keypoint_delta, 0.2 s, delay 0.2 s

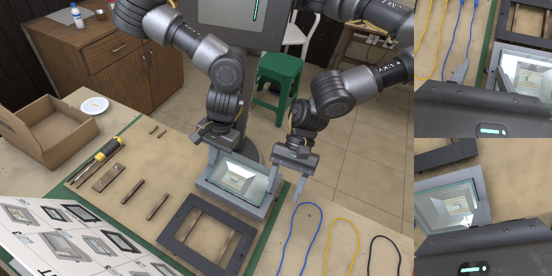R 32 577 443, -8 99 -11, -86 -2 51, 0. L 213 572 337, -21 81 -54, -86 11 50, 58. Base. Camera 651, 2 74 68, 100 -3 0

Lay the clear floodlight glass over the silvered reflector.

R503501500503499498503500498 L499502502494499504501500499 B500500500
